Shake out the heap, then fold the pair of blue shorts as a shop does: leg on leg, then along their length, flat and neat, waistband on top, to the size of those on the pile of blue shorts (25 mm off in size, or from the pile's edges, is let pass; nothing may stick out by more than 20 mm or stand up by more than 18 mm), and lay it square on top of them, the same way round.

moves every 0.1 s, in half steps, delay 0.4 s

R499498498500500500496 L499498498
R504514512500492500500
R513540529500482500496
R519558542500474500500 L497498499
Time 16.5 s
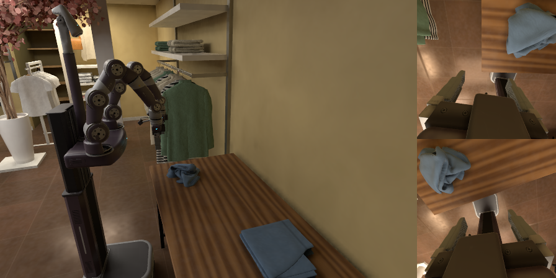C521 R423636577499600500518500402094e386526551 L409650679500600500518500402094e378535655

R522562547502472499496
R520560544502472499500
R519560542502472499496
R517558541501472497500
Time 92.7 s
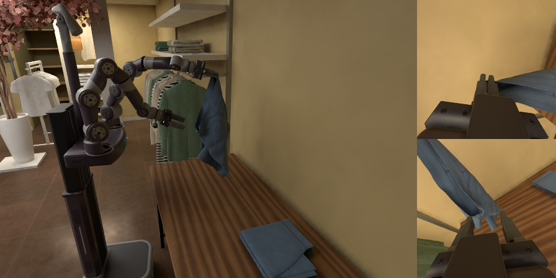C521 R462605581589541521508531405060e377525546 L509540601595529510471596497006e388532614

hold
hold
hold
hold
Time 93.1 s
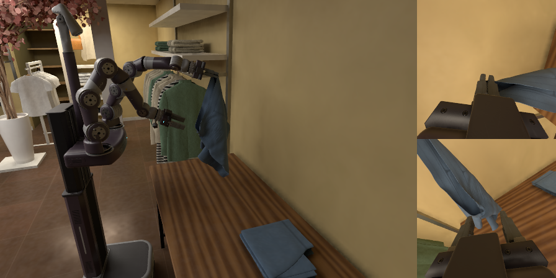C521 R462605581589541521508531405060e377525546 L509540601595529510471596497006e388532614

hold
hold
hold
hold
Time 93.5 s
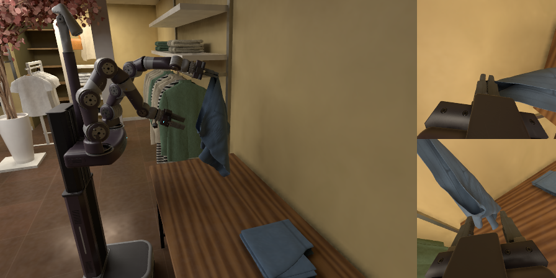C521 R462605581589541521508531405060e377525546 L509540601595529510471596497006e388532614

hold
hold
hold
hold
hold
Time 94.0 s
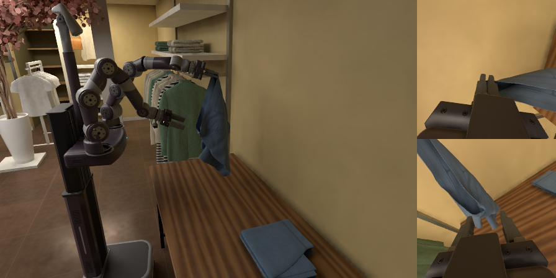C521 R462605581589541521508531405060e377525546 L509540601595529510471596497006e388532614

hold
hold
hold
hold
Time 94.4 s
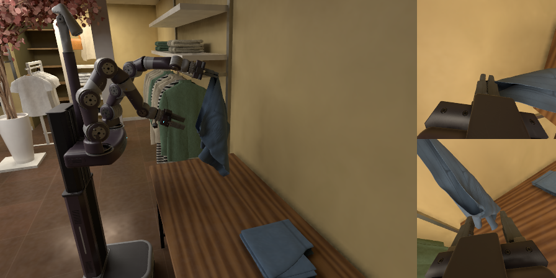C521 R462605581589541521508531405060e377525546 L509540601595529510471596497006e388532614

hold
hold
hold
hold
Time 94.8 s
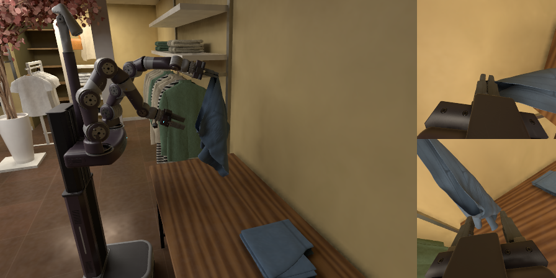C521 R462605581589541521508531405060e377525546 L509540601595529510471596497006e388532614

hold
hold
hold
hold
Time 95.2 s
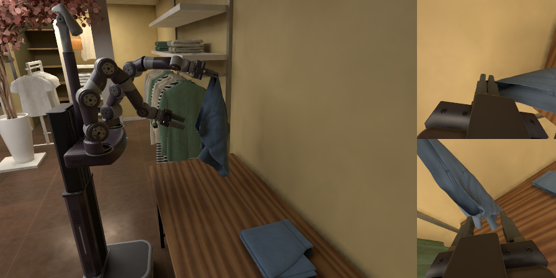C521 R462605581589541521508531405060e377525546 L509540601595529510471596497006e388532614

hold
hold
hold
hold
hold
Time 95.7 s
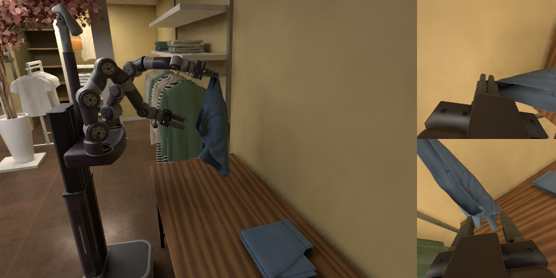C521 R462605581589541521508531405060e377525546 L509540601595529510471596497006e388532614

hold
hold
hold
hold
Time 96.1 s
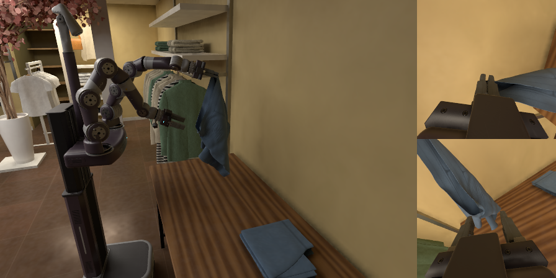C521 R462605581589541521508531405060e377525546 L509540601595529510471596497006e388532614

hold
R497500499
R501508493501504506500
R505526479505512518500
R509546466512522532500
R506566459520530546500e525506501
R499576464530536557500e529510499
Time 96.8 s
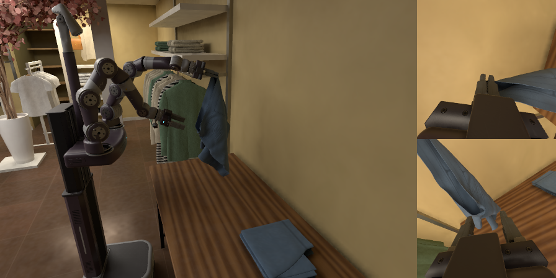C521 R462605581589541521508531405060e377525546 L509540601595529510471596497006e388532614

R491574482544536563500e533514494
R488556508557534563500e535516489 Le502498499
R494528532568530557500e536514488
R507498553575524549500e541514483
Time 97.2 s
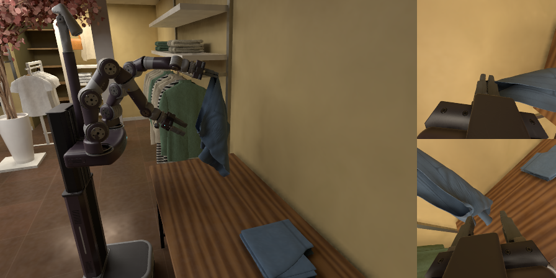C521 R463615575580558513487538409060e381525547 L509540601595529510471596497006e388533614

R523466562578518534500
R532446553573514523500
R535438541560510512500
R527446526545506504500
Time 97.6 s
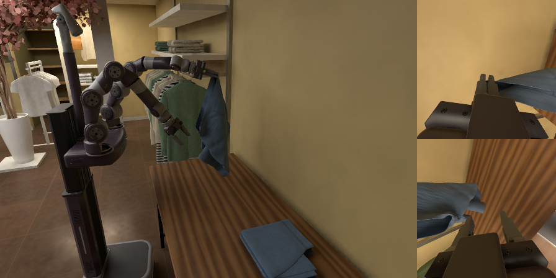C521 R462627576552582524445553436060e388528545 L509540601595529510471596497006e388532614

R516466514525502501500
R505484504511500499500
hold
R496498502
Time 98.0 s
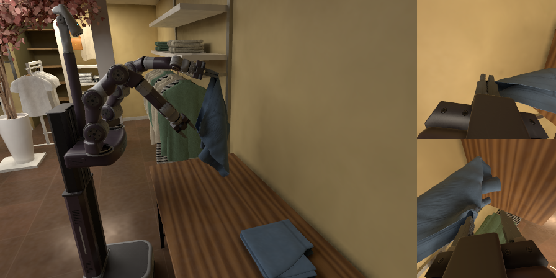C521 R469618587542570559428565474060e394531541 L510540601595529510471596497006e388533614

hold
hold
hold
R496498502
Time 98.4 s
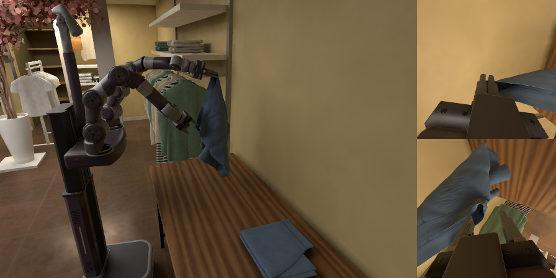C521 R472613589542562566428567483060e395532540 L509540601595529510471596497006e388533614

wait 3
R496498502500500500485
R497500504
R497500508500500500485
R498502510
R499502512
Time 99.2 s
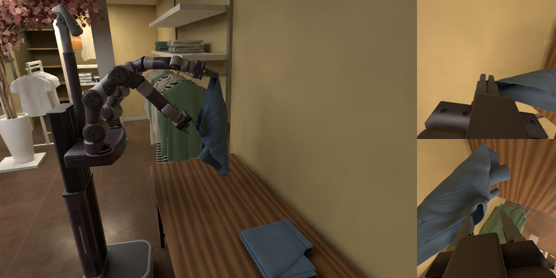C521 R472613589542562566428567483058e395532540 L509540601595529510471596497006e388533614

R500504513
R500504513
R500506513
R503506514
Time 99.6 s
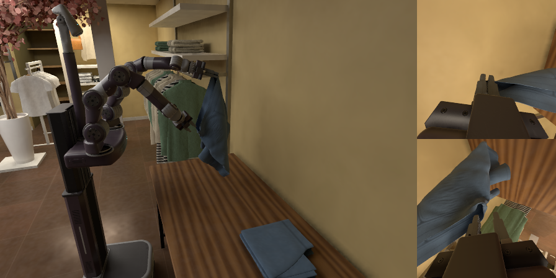C521 R472614590542562566428567483030e396533541 L509540601595529510471596497006e388533614

R504508516
R504508516
R504510516
R507512517
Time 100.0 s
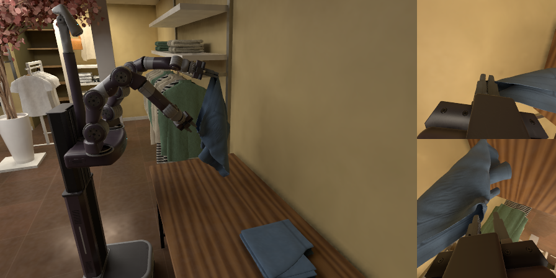C521 R473615593542562566428567483030e397534542 L509540601595529510471596497006e388533614

R508512516
R507512514
R506512512
R506510511
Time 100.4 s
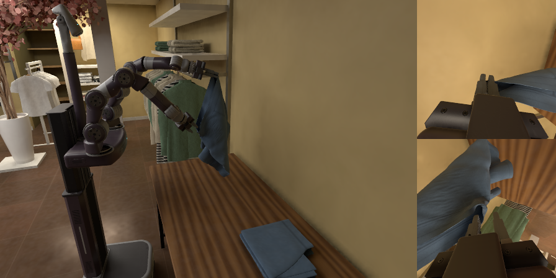C521 R474617597542562566428567483030e399536544 L509540601595529510471596497006e388533614

R506508508
R506508508
R505508506
R505508504
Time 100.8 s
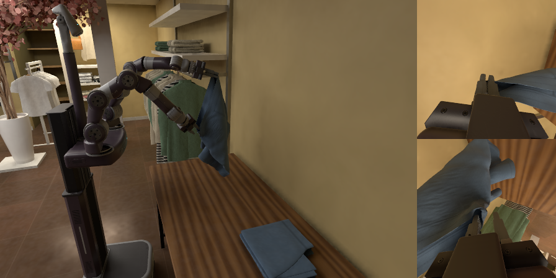C521 R476621600542563566427567483030e402538546 L509540601595529510471596497006e388533614

R502504504
hold
hold
hold
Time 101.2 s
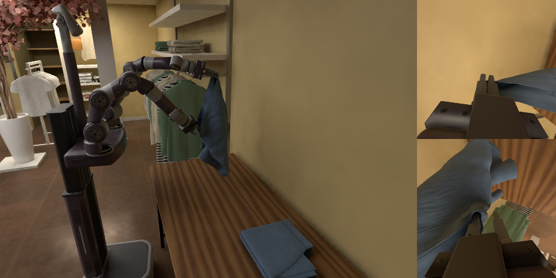C521 R478623601542562566428567483030e404540547 L509540601595529510471596497006e388533614

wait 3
R501498502500500500490
R505496504500500500480
R507496505
R505496506500500500495
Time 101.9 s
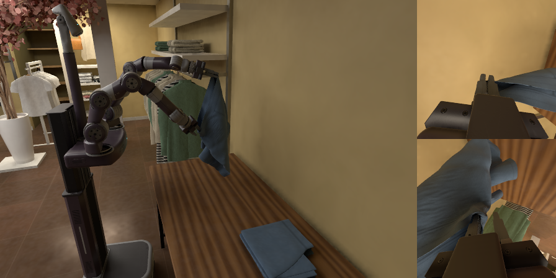C521 R479624602542562566428567483030e405541547 L509540601595529510471596497006e388533614

R502498504502500499495
R501498502
hold
hold
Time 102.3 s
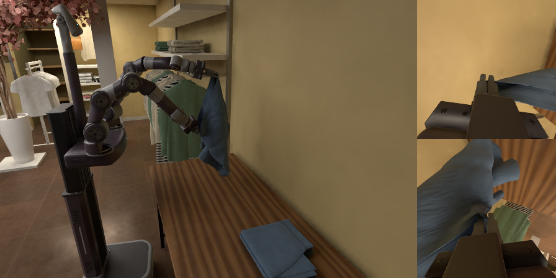C521 R480623602542563566427567483010e406541548 L509540601595529510471596497006e388533614

hold
hold
hold
hold
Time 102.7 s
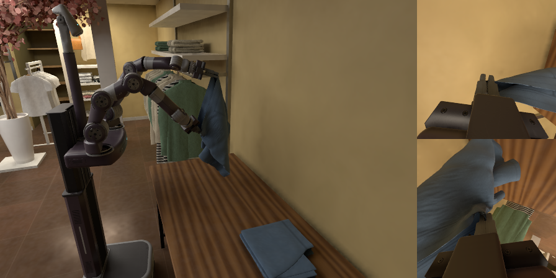C521 R481623603542562566428567483003e407542548 L509540601595529510471596497006e388533614

hold
hold
hold
hold
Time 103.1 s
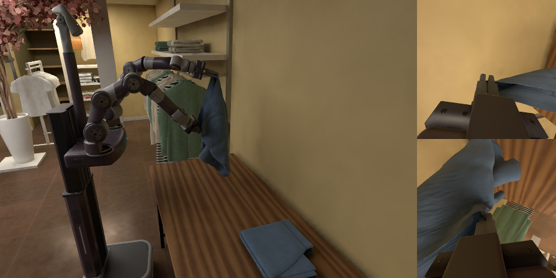C521 R481623603542562566428567483003e407542548 L509540601595529510471596497006e388533614

hold
R498490483488494490500 L486502512490496503500
R500484466476486481500 L475508522479492504500
R499480460472482476500 L469510527476492506500
R499480460473482478500 L470514529476492506500
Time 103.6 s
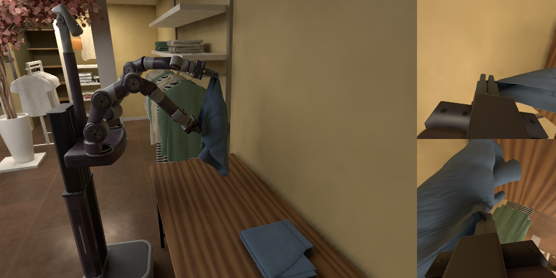C521 R481623603542562566428567483003e407542548 L509540601595529510471596497006e388533614

R500478462475484477500 L473514530476490506500
R502478461475484477500 L474514527474490507500
R503478462472484476500 L475514526474492507500
R502476465472484476500 L474514525476492506500
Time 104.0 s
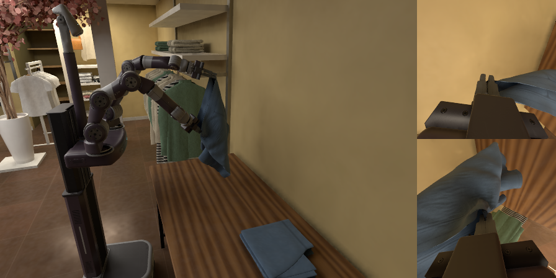C521 R482621597544565562437571469003e404539546 L506542604594533510469594485006e385530616

R500474466473484478500 L473514525476492506500
R500474466473484478500 L471514526476490506500
R500476469473482478500 L473514525476490506500
R500476470473482478500 L474516525476492506500
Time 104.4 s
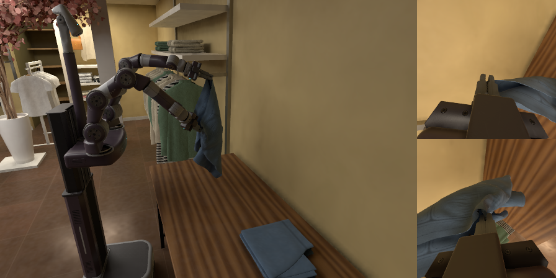C521 R482617589548569555455573448003e400536543 L501546610592538509467588465006e380527619

R501474472475484477500 L475514522474492507500
R501472475475484477500 L474514523474492507500
R500472478473484478500 L474514523476492506500
R499472480473484478500 L474516525476490506500
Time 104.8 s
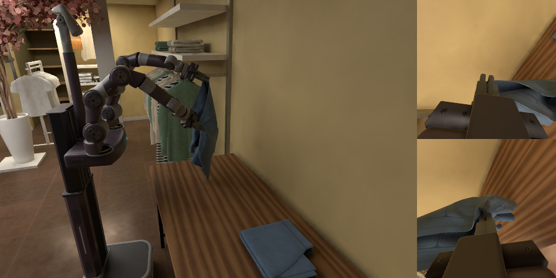C521 R483611581554570547477565428003e395532541 L495549616590544508467577446006e375524622

R499470480478488484500 L474516525479488507500
R497472481484492490500 L474516525481484507500
R497472481484496495500 L476516524481484507500
R500472482484496495500 L476516524480482506500
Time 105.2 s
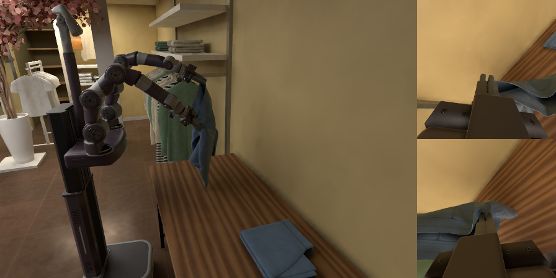C521 R484606576559569541494555416003e391531540 L491553620587548505467566433006e372523624

R498470483486494494500 L474518525480482506500
R496470484486494494500 L474518525480482506500
R496468484484496495500 L475518522481484507500
R496468484484496495500 L475516522481484507500
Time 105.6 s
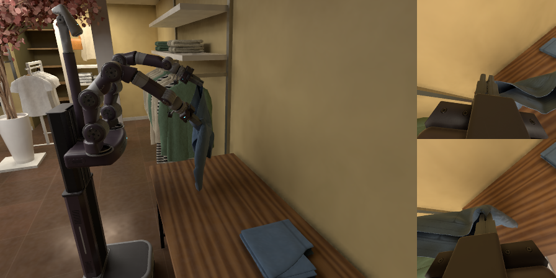C521 R484600572563570535505541409003e387527539 L486557626584554506473552419006e368522626

R499468485486494494500 L476518524480482506500
R499468485487494496500 L475520522480482506500
R497466486485496497500 L475518522480482506490
R495464487484496495500 L475520522481482507500
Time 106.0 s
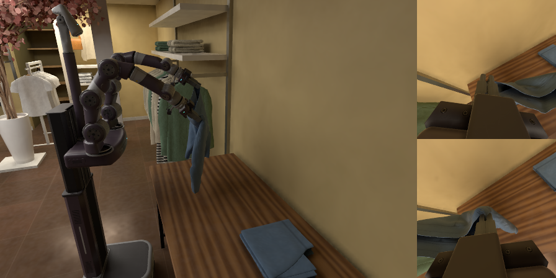C521 R484595569564570530510532406003e385524539 L482561630581558508481540410006e366521626

R496464488486494494500 L475520522481484507500
R497464490486494494500 L475520522480484506500
R497464490484496495500 L477520521480482506500
R496462493486496494500 L477520521480482506500
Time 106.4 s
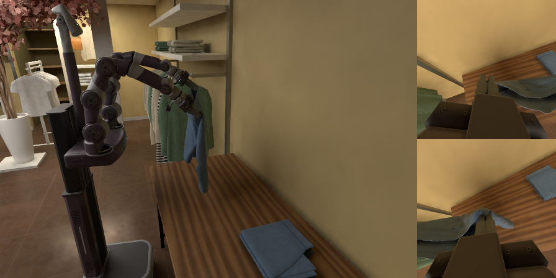C521 R484588566565571526515521403003e383522538 L477566635578562510491526404006e364521627

R497462495486494494500 L476520519480482506500
R495464496486494494500 L478520518483484507500
R496476497 L486512512488490504500
hold
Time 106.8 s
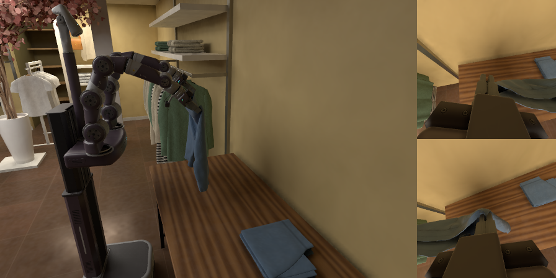C521 R484581564567571520519510402003e380521538 L473570640573567510503511401006e362521628

hold
hold
hold
hold
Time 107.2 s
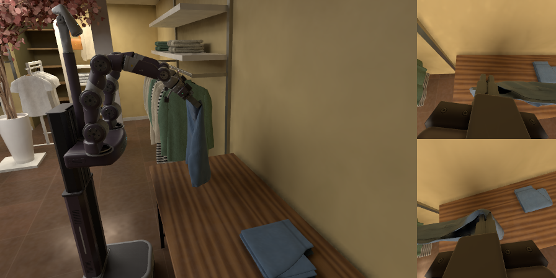C521 R484575563569570516523500403003e378520538 L469575643570571509514499401006e362520629

hold
hold
hold
hold
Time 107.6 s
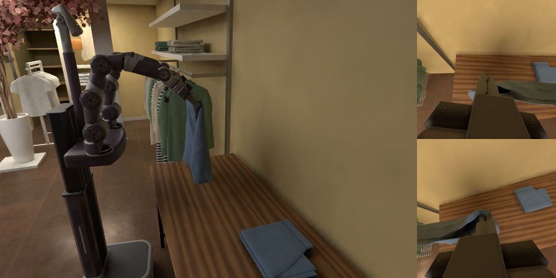C521 R484575563569571516523500403003e378520538 L469575643570571509514499401006e362520629

hold
hold
hold
hold
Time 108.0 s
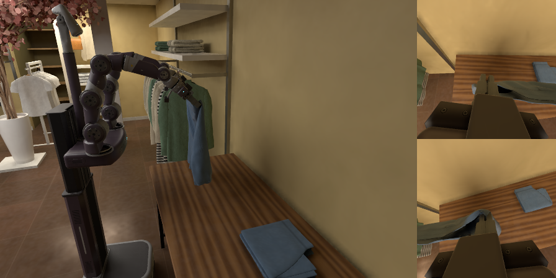C521 R484575563569571516523500403003e378520538 L469575643570571509513500401006e362520629

hold
hold
hold
hold
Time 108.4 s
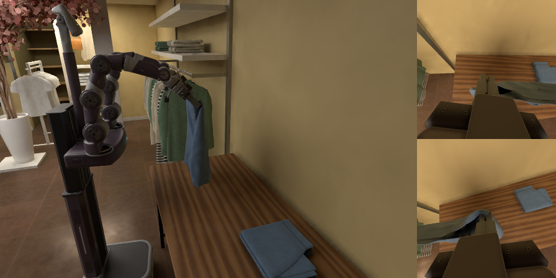C521 R484575563569571516523500403003e378520538 L469575643570571509513500401006e362520629

hold
hold
hold
hold
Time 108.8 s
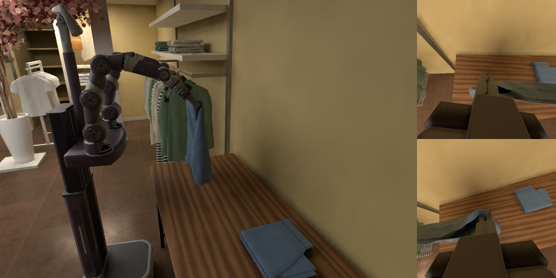C521 R484575563569571516523500403003e378520538 L469575643570571509513500401006e362520629

hold
hold
hold
hold
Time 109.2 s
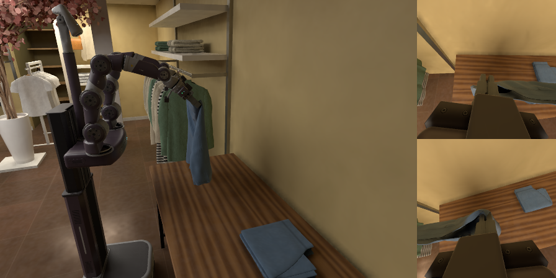C521 R484575563569571516523500403003e378520538 L469575643570571509513500401006e362520629

hold
hold
hold
hold
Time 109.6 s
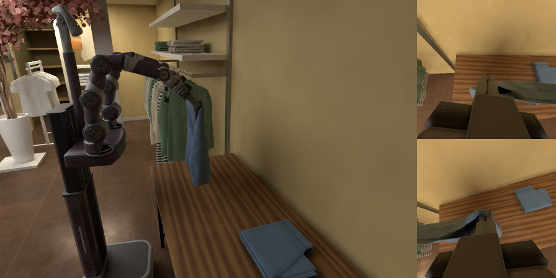C521 R484575563569571516523500403003e378520538 L469575643570571509513500401006e362520629

hold
hold
hold
hold
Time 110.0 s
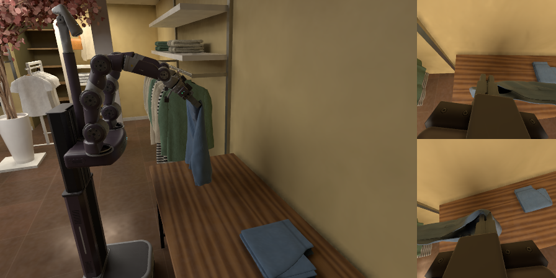C521 R484575563569571516523500403003e378520538 L469575643570571509513500401006e362520629

hold
hold
hold
hold
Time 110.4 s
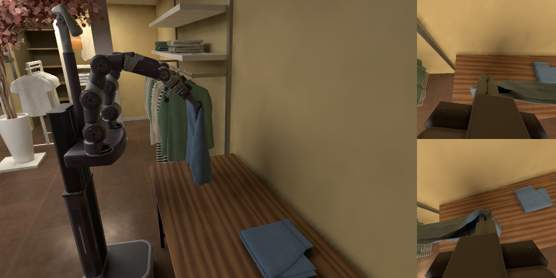C521 R484575563569571516523500403003e378520538 L469575643570571509513500401006e362520629

hold
hold
hold
hold
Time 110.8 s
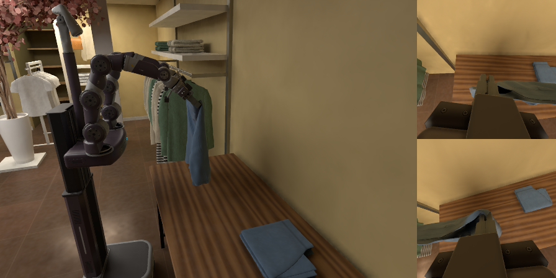C521 R484575563569571516523500403003e378520538 L469575643570571509513500401006e362520629

hold
hold
hold
hold
